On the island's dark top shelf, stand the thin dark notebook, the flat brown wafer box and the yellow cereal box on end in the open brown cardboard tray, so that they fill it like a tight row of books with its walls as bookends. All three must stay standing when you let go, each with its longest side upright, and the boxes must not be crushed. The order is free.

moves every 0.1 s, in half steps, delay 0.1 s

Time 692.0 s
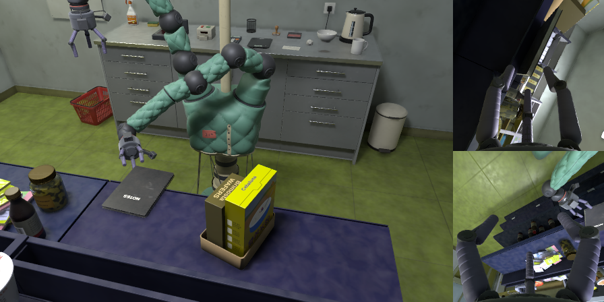C535 R372608559500600500598500482102e417557634 L415686487534500406582450529057e467645575

L518490457
L520494453500498500500
L520496453
L520496455
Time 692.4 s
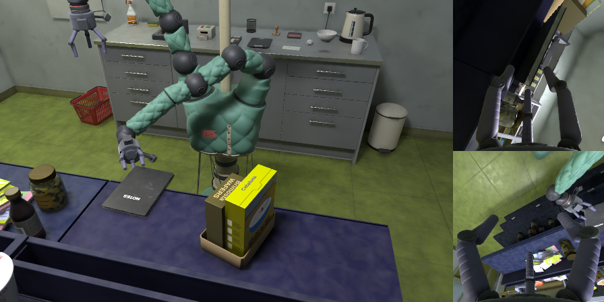C535 R372608559500600500598500482102e417557634 L418685479535500406581450530057e468647571

L517494463
L513496473
hold
hold
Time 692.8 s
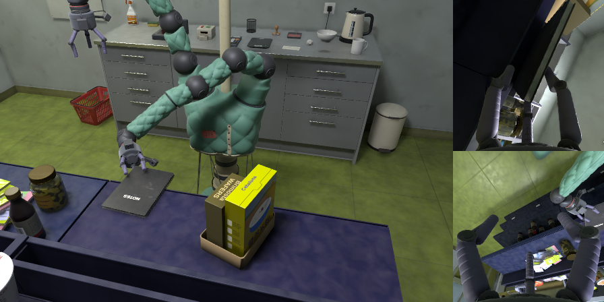C535 R372608559500600500598500482102e417557634 L420685474535500406581450530057e469648568

L504494500
L504494502500500500460
L504496502500500500460
L504496502500500500460
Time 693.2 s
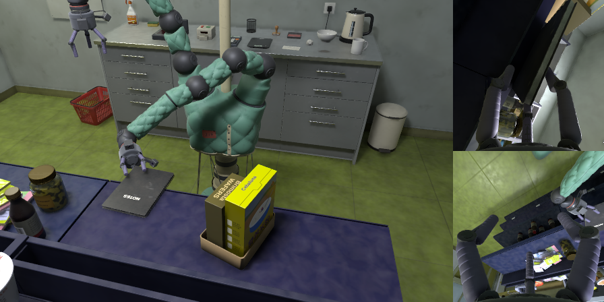C535 R372608559500600500598500482102e417557634 L420685474535500406581450530056e469647568

L504496502500500500460
L504496502500500500460
L502496502500500500474
hold
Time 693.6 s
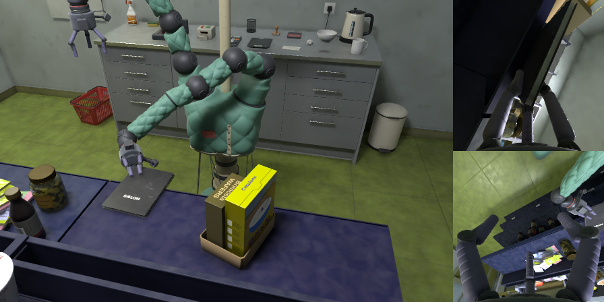C535 R372608559500600500598500482102e417557634 L420685474535500406581450530021e469647568

L502494502
hold
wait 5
L504486504
L504478506
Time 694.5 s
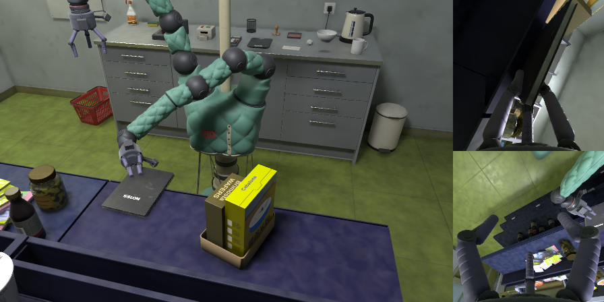C535 R372608559500600500598500482102e417557634 L420685474535500406581450530021e469647568

L510466504500504498500
L518456499498508494500
L530450493499514486500
L539448484501518480500
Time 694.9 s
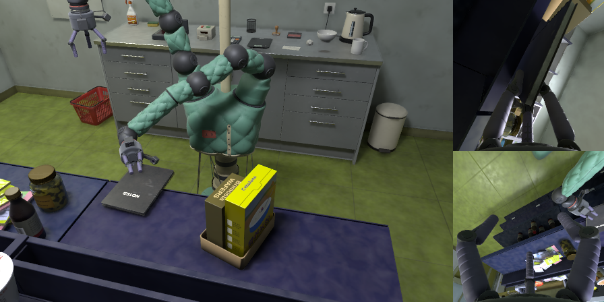C535 R372608559500600500598500482102e417557634 L422680474531500405581448526021e472639567

L549448478501522474500
L557452474501526470500
L563454469503528468500
L565456467503530466500
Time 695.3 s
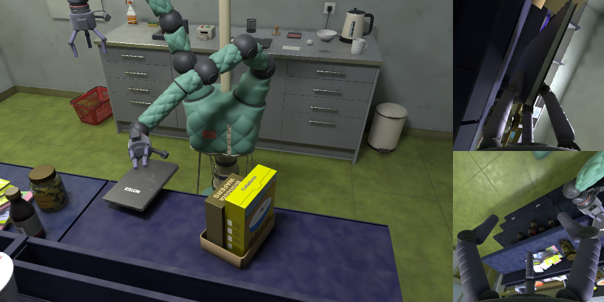C535 R372608559500600500598500482102e417557634 L428673470518498402576437515021e484625564

L565456467503530466500
L565456467503530466500
L565456467503530466500
L565456467503530466500
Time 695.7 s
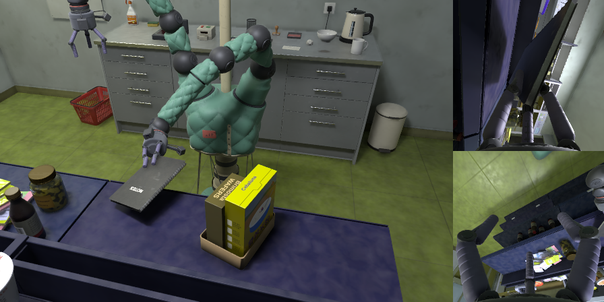C535 R372608559500600500598500482102e417557634 L439667464500500400563423500021e500612561

L567458469503532466500
L565458469503532466500
L565460469505532466500
L563458469505530466500
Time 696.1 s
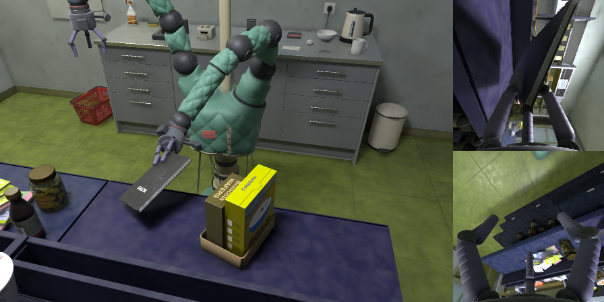C535 R372608559500600500598500482102e417557634 L450660458479506402543411485021e517602560

L563458467505530466500
L563460469507532466500
L561460470507532466500
L561460470507530464500
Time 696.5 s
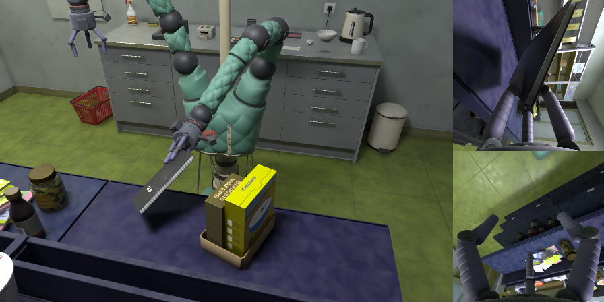C535 R372608559500600500598500482102e417557634 L460654453463516409520405475021e531593561

L561460470507526464500
L559460472509522464500
L559458470509518464500
L557458472508516462500
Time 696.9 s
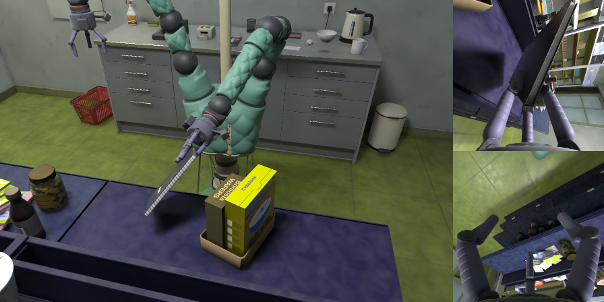C535 R372608559500600500598500482102e417557634 L468649448455529416498405468021e539587562

L555456470508516462500
L553456472508518462500e522486493
L551454472509522464500e516490489
L553456474508522462500
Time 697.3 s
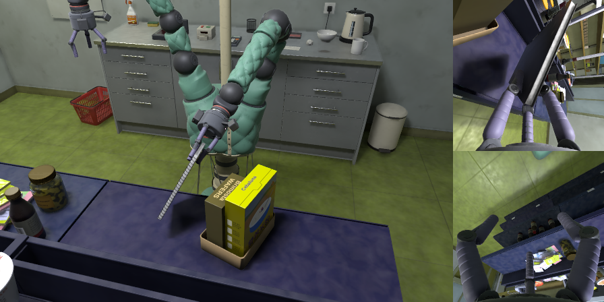C535 R372608559500600500598500482102e417557634 L476643443455545423474411464021e543583561

L551456474508524462500
L549458472506526462500
L551458470507524464500
L553462470509522466500
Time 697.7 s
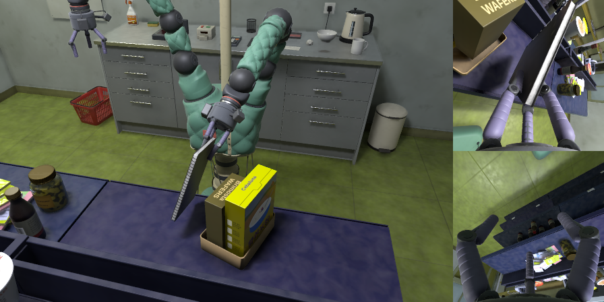C535 R372608559500600500598500482102e417557634 L486636437457561434446424464021e544582557

L553466470509520468500
L551470472507520470500
L547476476505516474500
L541480480503514478500
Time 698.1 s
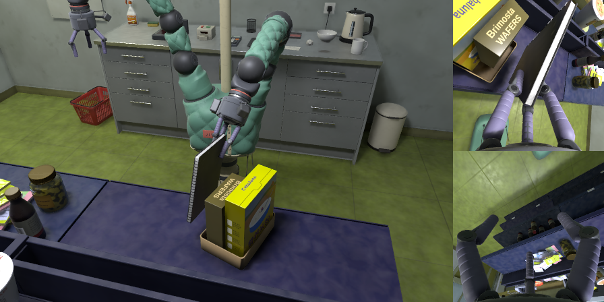C535 R372608559500600500598500482102e417557634 L493632433461572442431436467021e543584551

L535484485503510484500
L528486487502510488500
L520490491502506492500
L512492496500504496500
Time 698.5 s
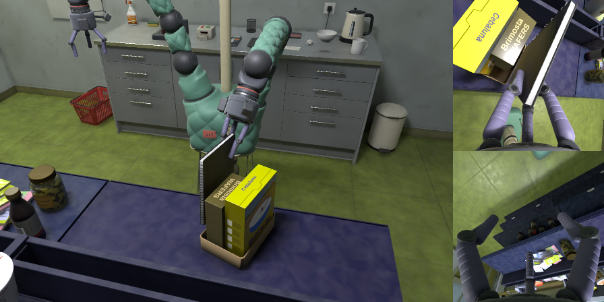C535 R372608559500600500598500482102e417557634 L498631430465577447423444470021e542586547

L508492500500502498500
hold
L504494502
hold
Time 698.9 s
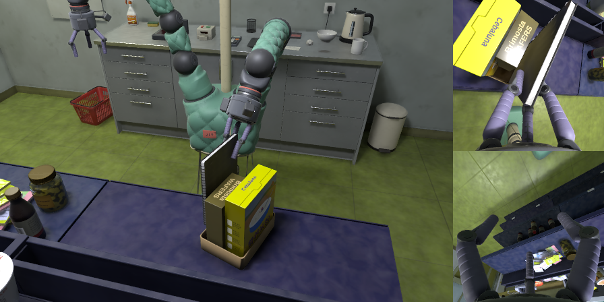C535 R372608559500600500598500482102e417557634 L499630429466578448421446470021e542587546

hold
hold
L502494502500500500500
hold
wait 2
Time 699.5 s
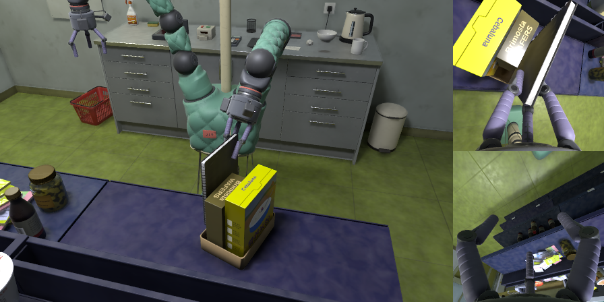C535 R372608559500600500598500482102e417557634 L500631429466579448421446470021e542588545

L502496504
L504500502498500500500
L508504500496500500500
L510506498
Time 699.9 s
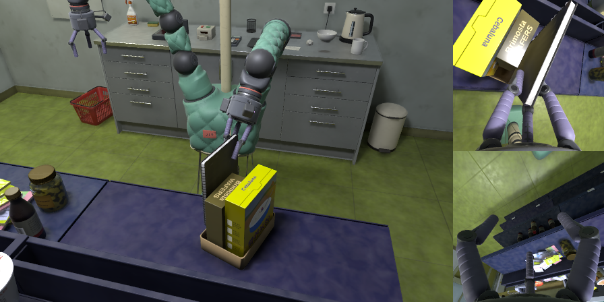C535 R372608559500600500598500482102e417557634 L500631428467579448421447470021e542588545

L510506500
L508508502498500500500
L504508502
L502510502
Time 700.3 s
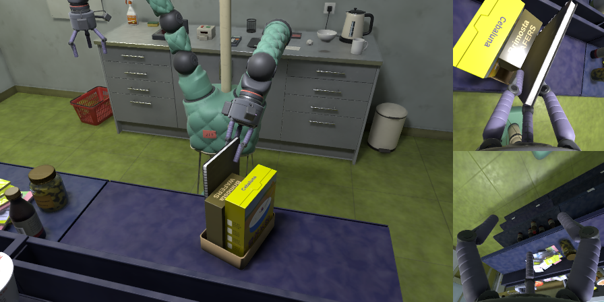C535 R372608559500600500598500482102e417557634 L501633428467578447421447471021e542588545

L502510502
L502512504
L502510504
L502510504
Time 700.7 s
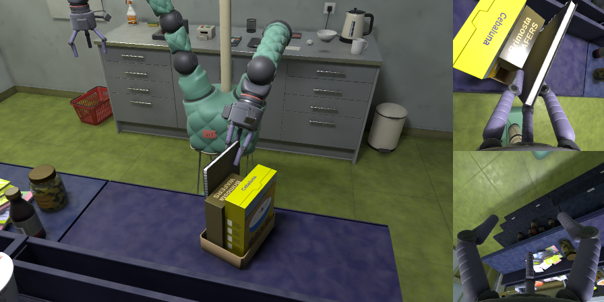C535 R372608559500600500598500482102e417557634 L501636428467578447421447471021e543588545

L502508502
L502508502
L502508502
L502510504
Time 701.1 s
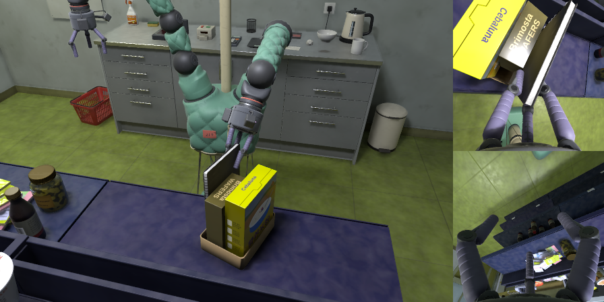C535 R372608559500600500598500482102e417557634 L501639428467578447421447471021e543589545

L502510504
L502510504
L502510504
L502510502
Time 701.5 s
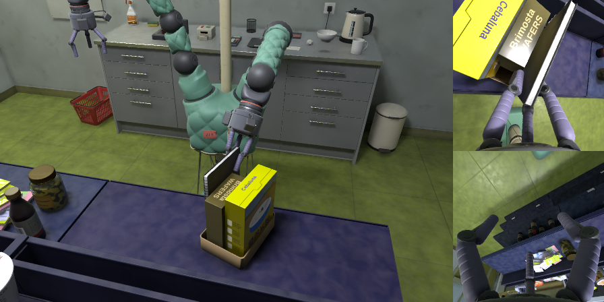C535 R372608559500600500598500482102e417557634 L501641428467578447421447471021e543589545

L502508502
L502508502
L502508504
L502510504
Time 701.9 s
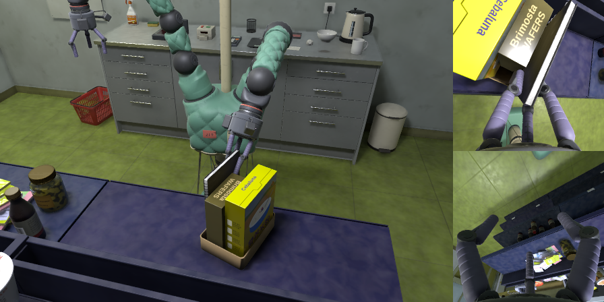C535 R372608559500600500598500482102e417557634 L501643428467578447421447471021e543590545

L502508502
L502510502
L502510502
L502510504
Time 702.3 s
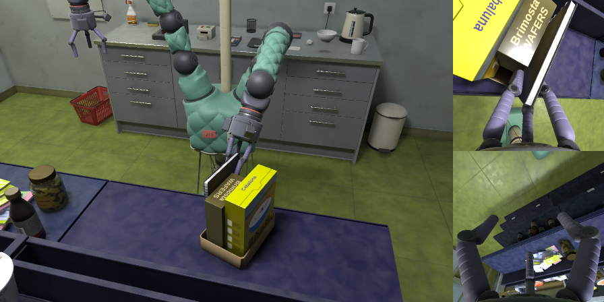C535 R372608559500600500598500482102e417557634 L501646428467578447421447471021e543590545

L502506504
hold
L502496504
hold
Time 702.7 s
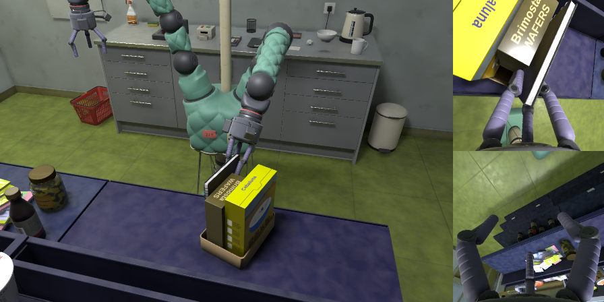C535 R372608559500600500598500482102e417557634 L501646428467578447421446471021e544590545

hold
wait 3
L502496502500500500516
hold
hold
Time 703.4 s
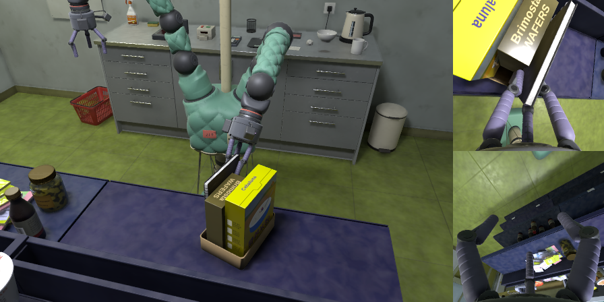C535 R372608559500600500598500482102e417557634 L501646428467578447421447471021e543591545

hold
hold
hold
hold
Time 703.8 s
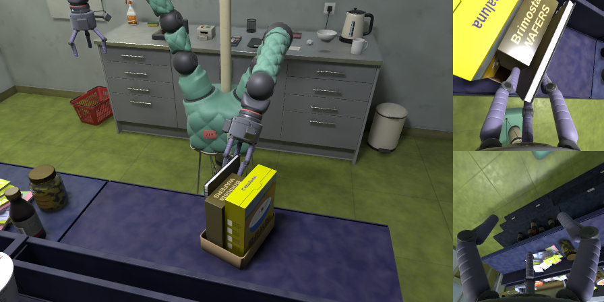C535 R372608559500600500598500482102e417557634 L501646428467578447421446471037e543590545

hold
hold
hold
L500498502
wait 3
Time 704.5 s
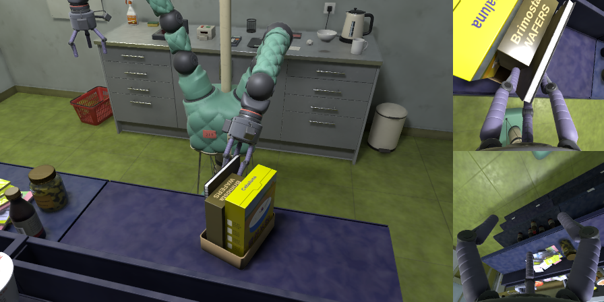C535 R372608559500600500598500482102e417557634 L501646428467578447421446471037e543591545

L504492508
L508484512
L513470522
L519456529
L524444539
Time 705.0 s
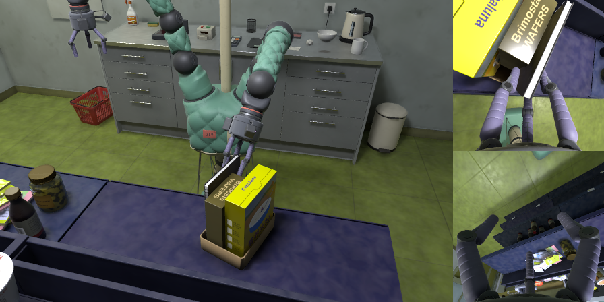C535 R372608559500600500598500482102e417557634 L502644430467578447421446471037e545588547

L528434545500500500504
L524426551
L516418555502502500540
L504408562502502500540
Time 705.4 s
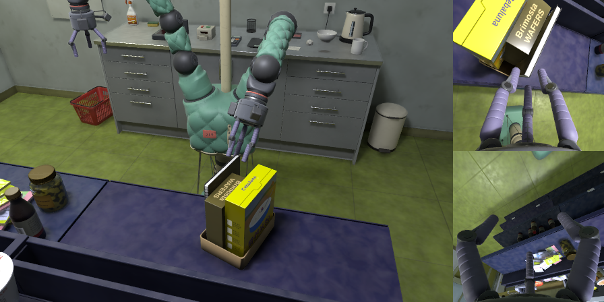C535 R372608559500600500598500482102e417557634 L506632438467578447421446471037e549580555

L493400566500500500540
L485400567500500500540
L480406563500500500540
L484426549502500500540
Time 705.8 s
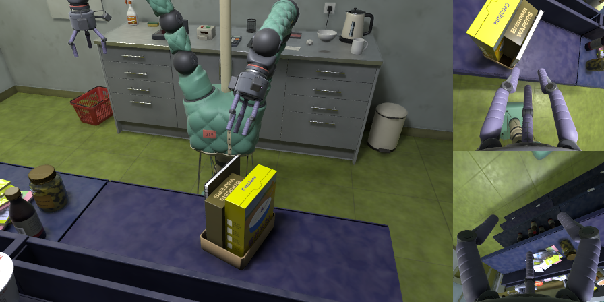C535 R372608559500600500598500482102e417557634 L504618447467578447421446471046e550572564

L487448535502500500538
L495470520
hold
hold
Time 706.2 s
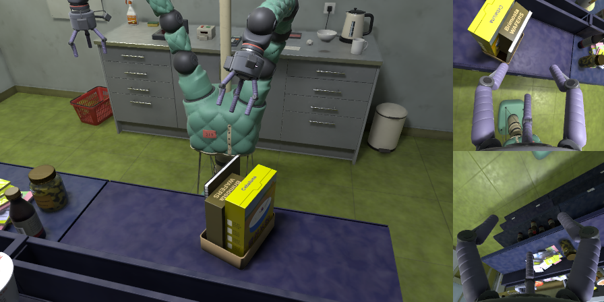C535 R372608559500600500598500482102e417557634 L502610452467578447420447471092e550570567

hold
hold
hold
hold
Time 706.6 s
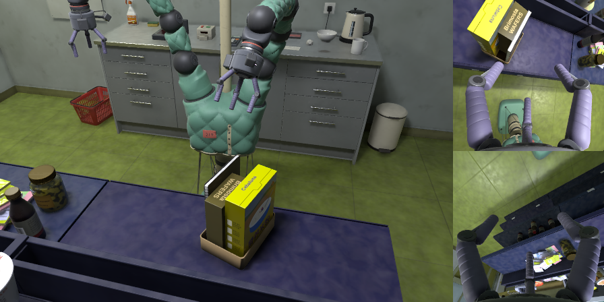C535 R372608559500600500598500482102e417557634 L502610453467578447420447471091e550570567

hold
hold
hold
hold
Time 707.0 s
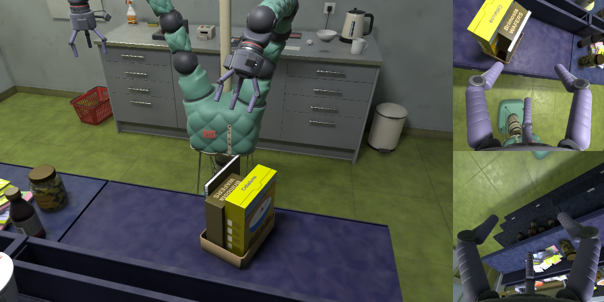C535 R372608559500600500598500482102e417557634 L502610453467578448421447471091e550570567

hold
hold
hold
hold
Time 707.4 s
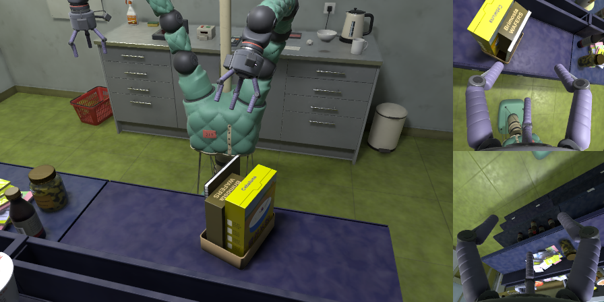C535 R372608559500600500598500482102e417557634 L502610453467578448421447471091e550570567

done
